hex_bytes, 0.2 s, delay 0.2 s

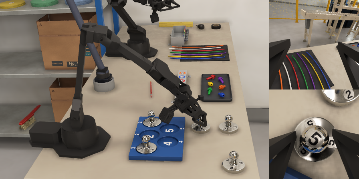R 185 746 1274, 47 87 16, 33 -1 -94, 50. L 179 519 2138, 80 14 -58, -57 -9 -82, 66. Camera 777, -3 42 91, 100 8 0

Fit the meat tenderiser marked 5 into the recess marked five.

7FC7FF802800800800891800800800800800800000
